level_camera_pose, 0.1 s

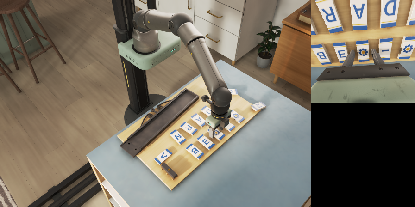R 191 1060 756, 0 100 0, 75 0 66, 52. Base. Camera 1091, -5 75 66, 100 7 0
R548765439500600500575500566052 B500500500

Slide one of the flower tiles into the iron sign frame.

R548766439500600500575500566052
